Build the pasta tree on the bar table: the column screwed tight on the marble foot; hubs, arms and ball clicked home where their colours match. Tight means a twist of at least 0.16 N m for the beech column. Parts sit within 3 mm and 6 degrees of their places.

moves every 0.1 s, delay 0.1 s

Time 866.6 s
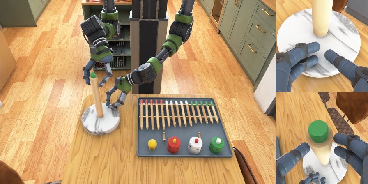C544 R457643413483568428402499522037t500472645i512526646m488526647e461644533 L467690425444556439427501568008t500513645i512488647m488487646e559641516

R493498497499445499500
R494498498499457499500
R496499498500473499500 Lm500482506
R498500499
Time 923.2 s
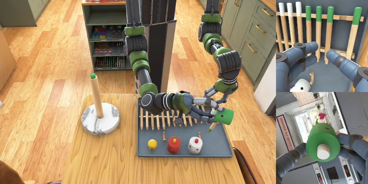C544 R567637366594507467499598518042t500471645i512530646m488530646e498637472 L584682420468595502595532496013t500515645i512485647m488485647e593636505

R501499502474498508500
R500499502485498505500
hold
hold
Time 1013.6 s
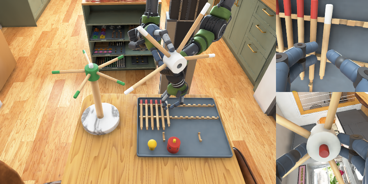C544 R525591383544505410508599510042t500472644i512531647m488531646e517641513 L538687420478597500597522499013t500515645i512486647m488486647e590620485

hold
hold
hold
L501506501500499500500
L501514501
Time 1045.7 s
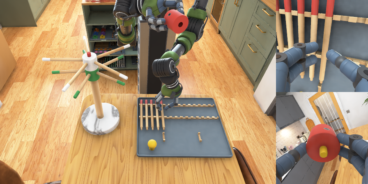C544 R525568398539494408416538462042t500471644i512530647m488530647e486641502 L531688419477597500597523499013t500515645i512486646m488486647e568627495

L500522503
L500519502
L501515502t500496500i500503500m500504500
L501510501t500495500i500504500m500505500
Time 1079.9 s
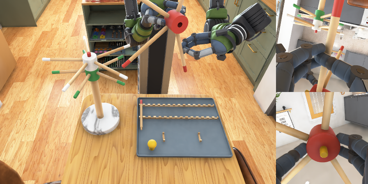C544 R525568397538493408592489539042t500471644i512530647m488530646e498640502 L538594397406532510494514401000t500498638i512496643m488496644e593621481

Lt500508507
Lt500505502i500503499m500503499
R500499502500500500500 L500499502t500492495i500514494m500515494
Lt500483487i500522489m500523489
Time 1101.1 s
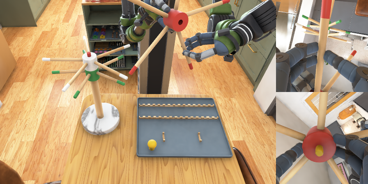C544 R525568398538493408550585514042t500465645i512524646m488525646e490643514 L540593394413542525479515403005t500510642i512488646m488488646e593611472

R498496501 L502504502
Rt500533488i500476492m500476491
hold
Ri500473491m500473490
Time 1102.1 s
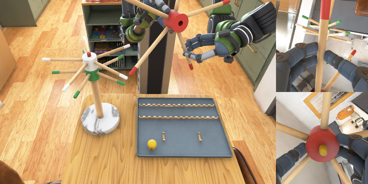C544 R524568397539494408550585516042t500470645i512529646m488529647e490643513 L540594394412541525479515403005t500510643i512488646m488488646e594612473

L502503502
hold
R500499502
L500499502
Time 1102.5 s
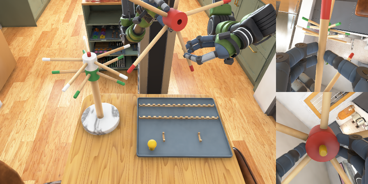C544 R524567397539494408550585516042t500470645i512529646m488529647e491643512 L541596394412541525479515403005t500510643i512488646m488488646e594612473

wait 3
L499499502501500500500
L499498501
L498496501
L497492501
L495489501
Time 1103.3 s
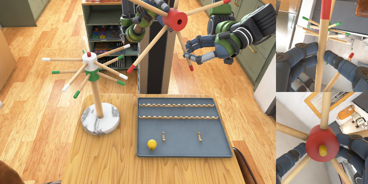C544 R524567397539494408550585516042t500470645i512529646m488529647e490643512 L540595394412541526479516403005t500510643i512488646m488488646e594612473

R502503502 L494486501
R503506502 L494486501
R504508502 L495487501
R505508502i500478493m500475491 L495488501
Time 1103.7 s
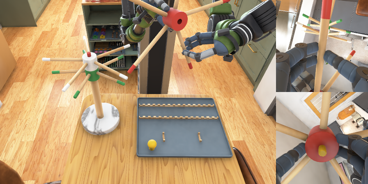C544 R524567397538493408550585515042t500468645i512527645m488528646e490643513 L539593394413541526479516404005t500510642i512488646m488488646e593611472

Rt500535487m500478492
R504507501
Rt500538487m500481493
R503505500 L497492502
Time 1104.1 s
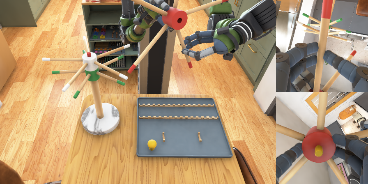C544 R524567398538492408550585514042t500464645i512523645m488524645e490643514 L539592394413542526479516404005t500510642i512488646m488487646e593610471

R501501500 L499497502
R499497500 L501501502
R498496501 L502503502
R498495501 L502503502
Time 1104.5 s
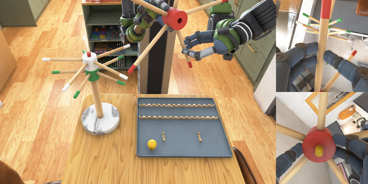C544 R524567397538493408550585514042t500465645i512524645m488525646e490643513 L539592394413541526479516403005t500510642i512488646m488488646e593611471

Rt500533488i500478494m500476492 L502503502
Rm500473491
hold
hold
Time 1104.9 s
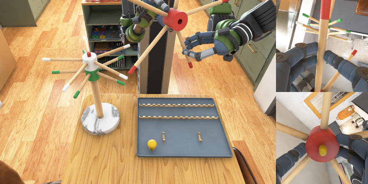C544 R524567397539494408550585516042t500470645i512529646m488529646e490643512 L539592394412541525479516403005t500510642i512488646m488488646e593611472

R500498502 L500500502t500482491i500519492m500518493
R501499502 Lt500494497i500507498m500506498
L500499501t500501500i500499500m500499500
L501499501t500502500i500498500m500498500
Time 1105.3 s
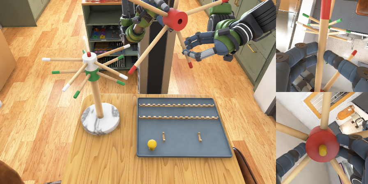C544 R524567397539494408550585516042t500470645i512529646m488529646e490643512 L539592394412541526479516403007t500511643i512487647m488487646e593611472

L505497500
Rt500530489i500472491m500472490 L509495499
L513493498
L515492498
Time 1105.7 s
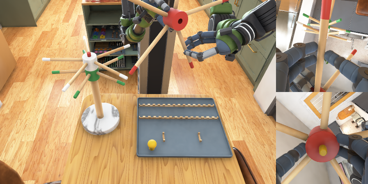C544 R524567397539494408550585516042t500470645i512529646m488529646e491643512 L541592394412541526479516403010t500512643i512485647m488485647e594610471

L515493498t500502501i500498500m500499500
R499499500 L514493498t500504502
R494498494502504500500 L510495499t500504502m500498500
R487497484505510499500 L505496500t500504502
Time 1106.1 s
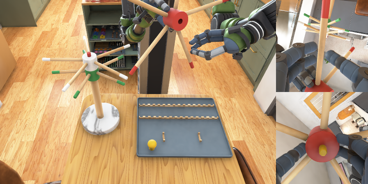C544 R524567397539494408550585516042t500470645i512529646m488529646e491643512 L546590392412541526479516403014t500515644i512484647m488484647e596609470

R476494467511518497500
R467492452517525493500
R461488442525529489500
R460487438532531485500
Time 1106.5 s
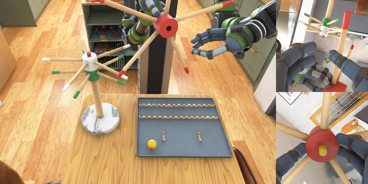C544 R515565385519505402557581516042t500470645i512529646m488529646e494640502 L546589392412541526479516403017t500518645i512483647m488483647e597608469

R463485440539531483500
R468485444545529482500
R473484452550524484500
R479485461554519486500
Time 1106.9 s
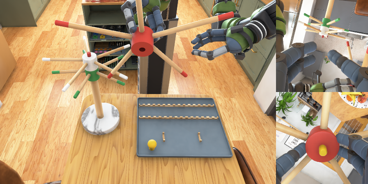C544 R502563364492546412577559523042t500470645i512529646m488529646e504622470 L547589392412541525479516403017t500518645i512483647m488483647e597608469

R487489473555511488500
R496494483555504490500
R507502495553499491500
R516510504550496493500
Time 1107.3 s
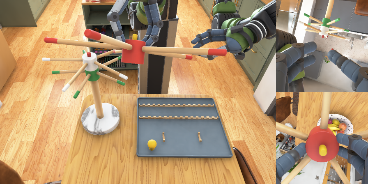C544 R499562355492590457587527541042t500470645i512529646m488529646e506586444 L547589392412541525479516403017t500518645i512483647m488483647e597608470

R521514511542495495500
R520514514532495497500
R514509512520496499500
hold
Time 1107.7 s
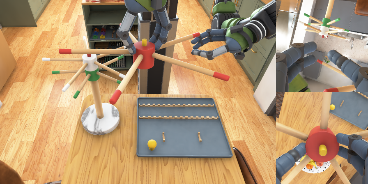C544 R505567358499600502586500551042t500470645i512529646m488529646e505561437 L546589392412541526479516403017t500518645i512483647m488483647e597608470

R502501504
hold
hold
R500499502
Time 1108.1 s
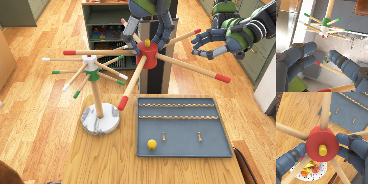C544 R506568359499600508585497553042t500470645i512529646m488529646e506557437 L547589392412541526479516403017t500518645i512483647m488483647e597608470

hold
hold
R501499503
hold
hold
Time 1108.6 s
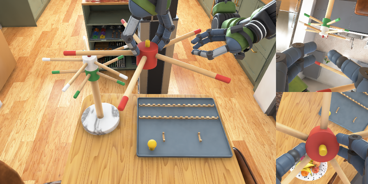C544 R506568359499600508585497553042t500470645i512529646m488529646e506557437 L547589392412541526479516403017t500518645i512483647m488483647e597608470

hold
Rt500529490i500472490 B500501498
B498505490
B495513476
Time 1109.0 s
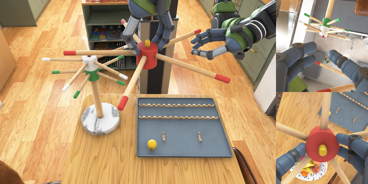C544 R506568360499600508585497552042t500469645i512529646m488529646e506557437 L546589392413541526479516404017t500518645i512483647m488483647e597608469

R500498504 B493521461
B491529447
B489534437
B487539430
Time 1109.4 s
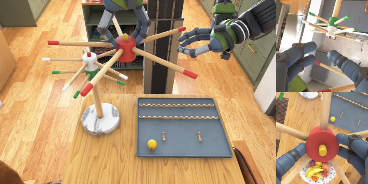C544 R490568369500600508591497541042t500469645i512529646m488529646e501558444 L534589396416541537467516407017t500518645i512483647m488483647e595608467

B487541426
B488541424
B489539427
B489535434
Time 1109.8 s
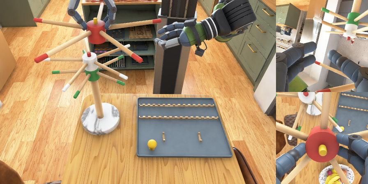C544 R468568391501600507598497521042t500469645i512529646m488529646e494558461 L517589408426541554448516416017t500518645i512483647m488483647e591608464

B490530443
B492524455
B495516470
B497508486
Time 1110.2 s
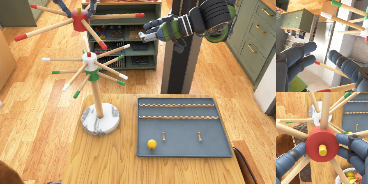C544 R455568408502600507600497506042t500469645i512529646m488529646e491557475 L506589417435541564436516425017t500518645i512483647m488483647e587608462

hold
hold
hold
hold
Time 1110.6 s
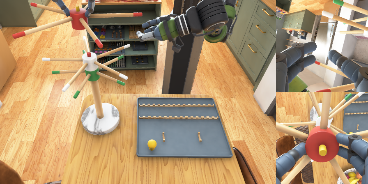C544 R454568409502600507600497504042t500469645i512529646m488529646e492557477 L505589418436541565435516426017t500518645i512483647m488483647e587608461

hold
hold
hold
hold
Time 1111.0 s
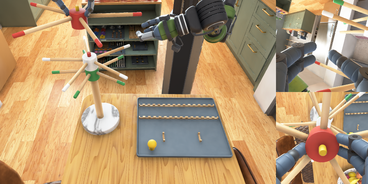C544 R454568410502600507600497504042t500469645i512529646m488529646e491558477 L505589418436541565435516426017t500518645i512483647m488483647e587608461

hold
hold
hold
hold
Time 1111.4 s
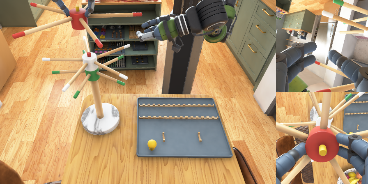C544 R454568410502600507600497504042t500469645i512529646m488529646e492558477 L505589418436541565435516426017t500518645i512483647m488483647e587608461

L502504500506497499500t500503500i500498500m500498500
L502510497513492498500t500511500i500489500m500490500
L503521492525485496500t500517500i500483500m500483500
R501500502t500529491i500471489 L504529488535479495500m500486500
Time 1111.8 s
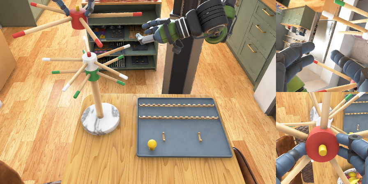C544 R454568410502600507600497504042t500469645i512529646m488529646e492558477 L505591418433536565439523424030t500524646i512477647m488478647e587609462

R501506500501496502500 L505537485544475494500
R501515499501493503500 L505541482548472494500
R502530500502492503500 L504543481550470494500
R502543503502494501500 L504543481551469495500
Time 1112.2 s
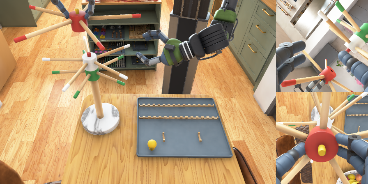C544 R454571409500600508600499509042t500468645i512528646m488528646e492559477 L506602412418511556463563432052t500535646i512466647m488467647e592615466

R503549508502499498500 L503543482551470495500
R504546512501503496500 L503543482551470496500
R503535511500505496500 L503543481551470496500
R503523508 L503544481551469496500
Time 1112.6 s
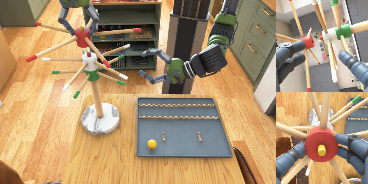C544 R455586411502599510599497510042t500468645i512528646m488528646e493572479 L506616404403492525485594470052t500535646i512466647m488466647e597623473

L503545481550468496500
R502504503500500499500 L504545481550468497500
R501500502 L504546480549467497500
L504546480549466497500
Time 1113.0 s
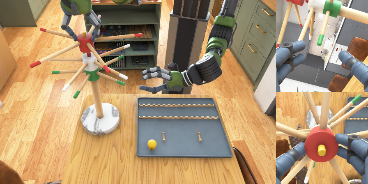C544 R455591412504599510600495508042t500468645i512528646m488528646e493577481 L507631397401494484490597523052t500535646i512466647m488466647e599629480

L504545480548465497500
L504544481547464498500
L505543481546462498500
L505543483546461498500
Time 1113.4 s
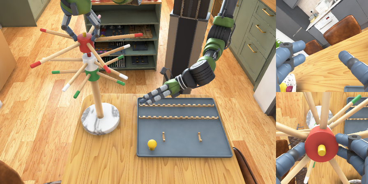C544 R455591412504599510600495508042t500468645i512528646m488528646e492577481 L508647388416516449475572564052t500535646i512466647m488466647e599631483

L506542483545460499500
L507542484543459500500
L509541485541458501500
L510541486540456502500
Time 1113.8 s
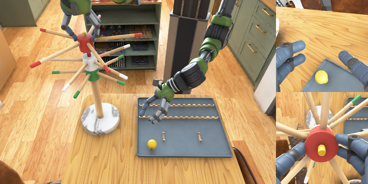C544 R455591412504599510600495508042t500468645i512528646m488528646e492577481 L511662382444548433443536574052t500535646i512466647m488466647e596629483

L510538487537456504500
L510535490534458504500
L509527493526465504500
L507518497519474504500
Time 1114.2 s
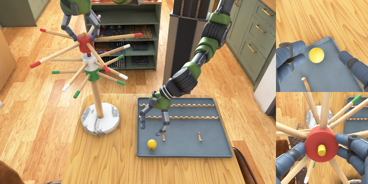C544 R455591412504599510600495508042t500468645i512528646m488528646e492577481 L515676377474575439412507546052t500535646i512466647m488466647e591624478

L504510500511485503500
hold
L502500501501498500500
hold
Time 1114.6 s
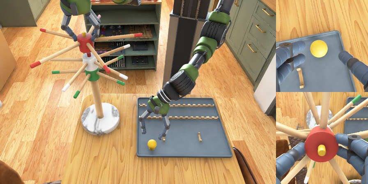C544 R455591412504599510600495508042t500468645i512528646m488528646e492577481 L516680377482582446405499530052t500535646i512466647m488466647e588622475

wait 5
R500498502 L501498501
hold
hold
R502500501
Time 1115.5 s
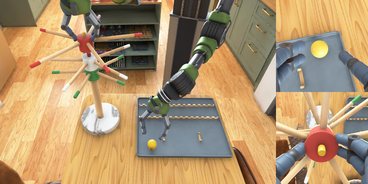C544 R455591412504599510600495508042t500468645i512528646m488528646e492577481 L516680376483582445405500530052t500535646i512466647m488466647e588621475

R503501500500500501500
R505502499
R505502499
R504505500500500501500
